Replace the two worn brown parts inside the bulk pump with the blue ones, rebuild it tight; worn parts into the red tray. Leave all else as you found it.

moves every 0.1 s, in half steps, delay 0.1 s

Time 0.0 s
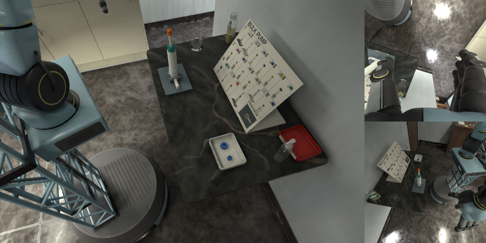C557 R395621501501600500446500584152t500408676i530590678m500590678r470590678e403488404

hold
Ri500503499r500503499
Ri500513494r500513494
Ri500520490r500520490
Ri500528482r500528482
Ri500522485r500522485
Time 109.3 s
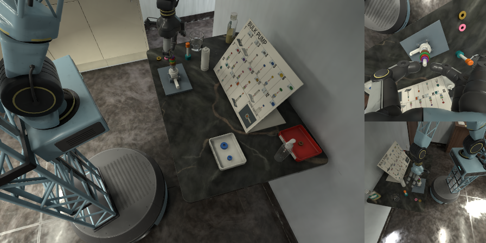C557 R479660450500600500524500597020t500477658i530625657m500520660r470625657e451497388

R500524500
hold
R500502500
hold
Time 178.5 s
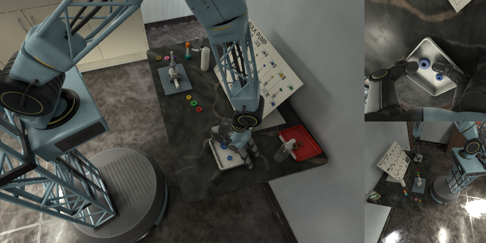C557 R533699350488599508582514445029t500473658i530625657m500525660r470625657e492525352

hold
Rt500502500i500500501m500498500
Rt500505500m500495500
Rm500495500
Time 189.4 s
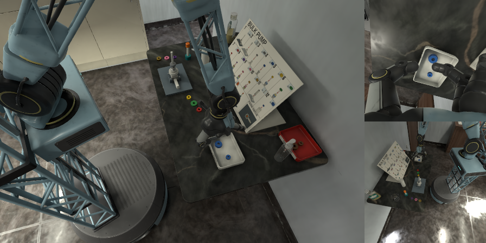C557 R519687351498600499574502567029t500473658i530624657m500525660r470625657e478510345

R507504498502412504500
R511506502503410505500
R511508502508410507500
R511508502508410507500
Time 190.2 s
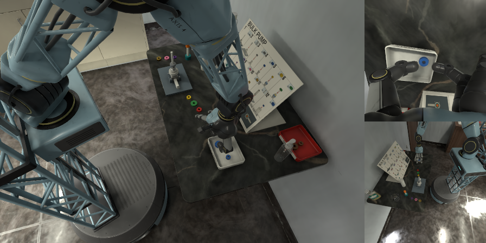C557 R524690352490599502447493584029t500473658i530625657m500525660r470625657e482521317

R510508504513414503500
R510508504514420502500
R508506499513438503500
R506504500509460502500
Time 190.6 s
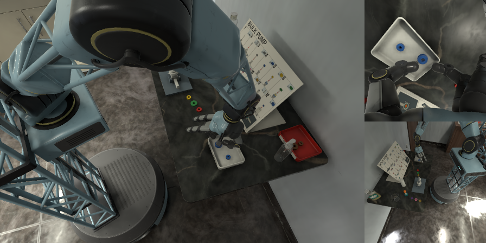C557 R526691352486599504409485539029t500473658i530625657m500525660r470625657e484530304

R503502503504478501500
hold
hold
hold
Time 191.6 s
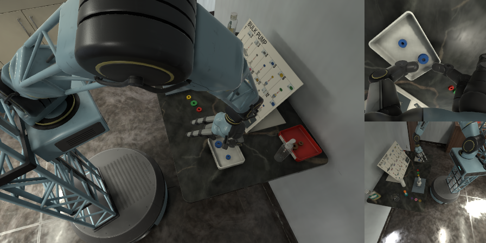C557 R526693352485599506409483538029t500473658i530625657m500525660r470625657e485532302

R498538499502508501500e517530493
R499534502e515526495
R500522500e511516499
Re504506501
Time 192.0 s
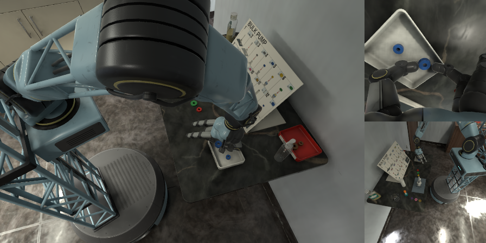C557 R526699352484598508410482541029t500473658i530625657m500525660r470625657e488537301

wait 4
Rt500502500m500499500
Rt500505500m500496500
hold
Rm500496500
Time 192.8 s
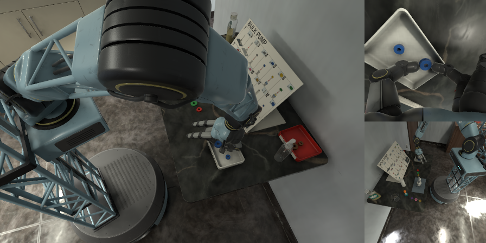C557 R526699352484598508410482541025t500476658i530625657m500524659r470625657e488538301

Rt500503500m500496500
Rt500499500m500499500r500499501
Rt500500498i500495504m500496498r500495505
Rt500501498i500493506m500495497r500493506
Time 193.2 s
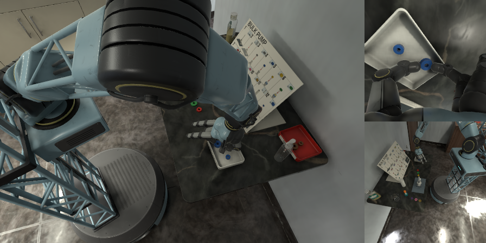C557 R526699352484598508410482541023t500477658i530624657m500523660r470625657e488538301

Rt500502499i500493506m500494498r500493506
Ri500492506r500492506
Ri500492506r500492506
Ri500492506r500492506
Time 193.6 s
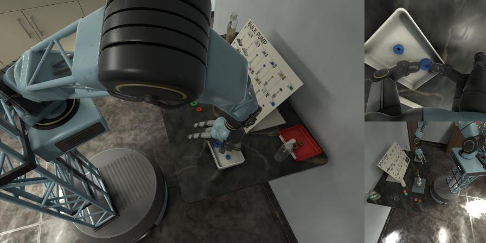C557 R526699352484598508410482541023t500477657i530615664m500523659r470616664e488538301

Ri500492505r500492505
R500502500i500492505r500492505
R500496500i500492505r500493504
R498486499i500492505r500493504
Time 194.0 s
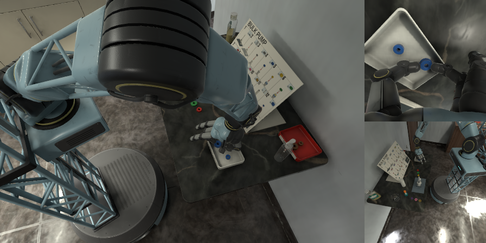C557 R526699352484598508410482541023t500477657i530606671m500522659r470606671e488537301

R498466499
R497448503498502499500t500504498i500497502r500495503
R490436521498508499500
R480428541497516500500
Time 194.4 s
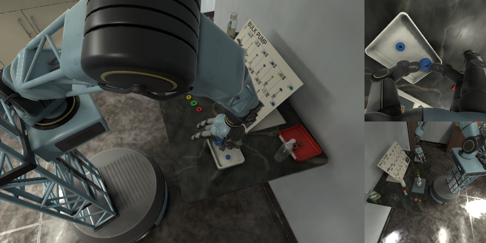C557 R526691353485599507411483542022t500477658i530600675m500522659r470600675e483529303

R468432565494526500500i500501499r500499500
R459440584493534499500
R454446593491536498500
R451446593491536498500i500499500r500498501
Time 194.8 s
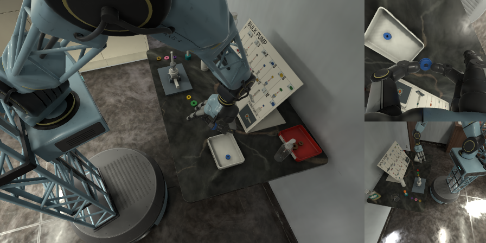C557 R519677368487599506422487561022t500477658i530600674m500522659r470598675e476514319

R453444594494536498500i500497501r500497501
R454444593496536499500
R454446593496536499500i500496501e458454570
R454446593494536498500e457458568
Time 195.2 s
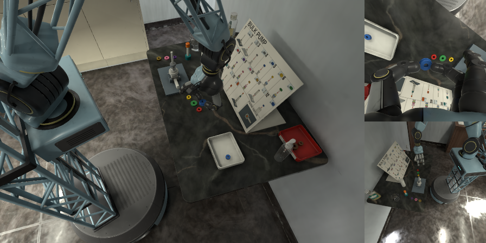C557 R508665388491600504442492581022t500477658i530597675m500522659r470595676e467501338

R451444593494536498500e451460569
R451446593496536499500e448462566
R455448588496534499500
R460454579497532497500
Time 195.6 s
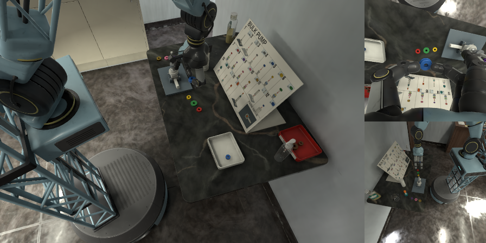C557 R498653409494600501466497594022t500477658i530595676m500522659r470595676e455493353

R469470560498524499500
R476484546500518500500
R475494553498522499500
R465500568497526497500
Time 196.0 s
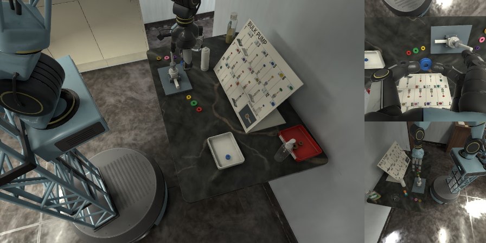C557 R492647422496600500485499599022t500477658i530595676m500522659r470595676e450490362

R459504578497530497500
R459504581498532496500
R459508581498532496500
R459514581498532496500
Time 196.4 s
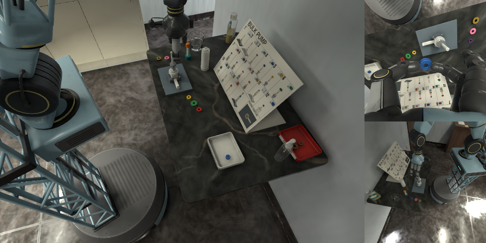C557 R484648439498600499509501600022t500477658i530595676m500522659r470595676e448491375

R469520563500524497500
R481526534501512498500
R494524510501506498500
hold
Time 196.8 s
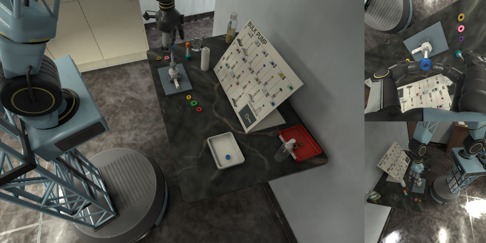C557 R478653450499600498524502597022t500477658i530595676m500522659r470595676e448494385

hold
hold
R500500500
hold
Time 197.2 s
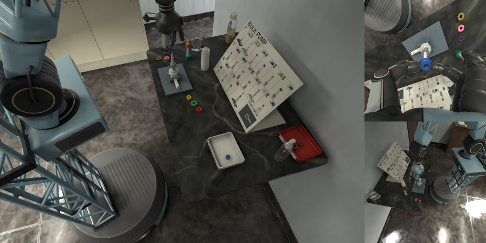C557 R478653450500600498524502597022t500477658i530595676m500522659r470595676e448494385

hold
hold
R500500497510500498500
R498502496520500496500
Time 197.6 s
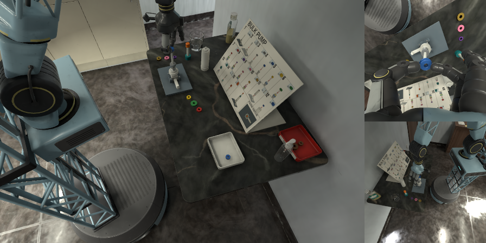C557 R478654451500600501524499597022t500477658i530595676m500522659r470595676e448494383

R498500493522500496500
R498500496521500494500
R500500497514500496500
R498500499
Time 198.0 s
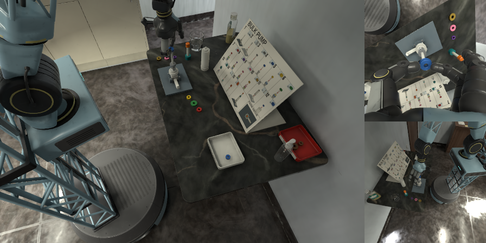C557 R477654450504599515524485596022t500477658i530595676m500522659r470595676e446491378

hold
R500500500
hold
hold
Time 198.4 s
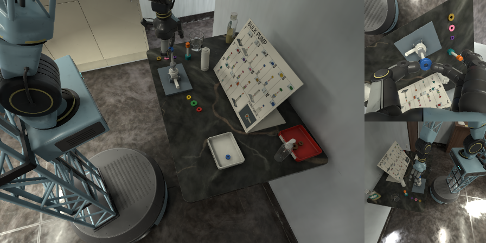C557 R477654450504599515524484596022t500477658i530595676m500522659r470595676e446491378

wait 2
R503502500
R503506500
R500508500
R500508500
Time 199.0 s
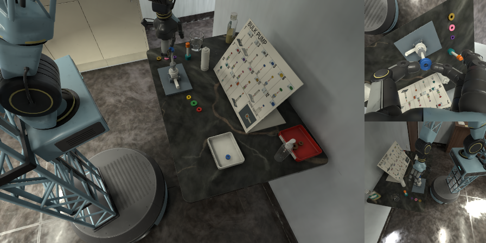C557 R478654450504599515524484596022t500477658i530595676m500522659r470595676e447492378

R501508498
R501510498
R500510500
R500498500
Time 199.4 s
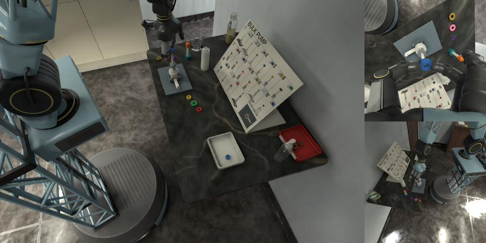C557 R478656450504599515524484596023t500477657i530595676m500523660r470595676e448492379

hold
hold
hold
hold
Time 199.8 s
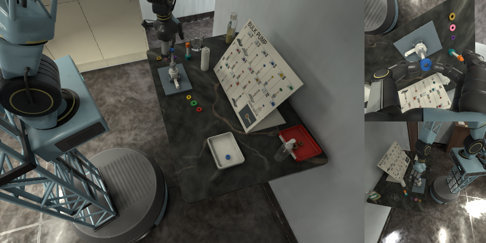C557 R478655450504599515524484596023t500477657i530595676m500523660r470595676e447492379

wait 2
R501498498
R503498497503500500500
R503502497
R501506498
R500506500
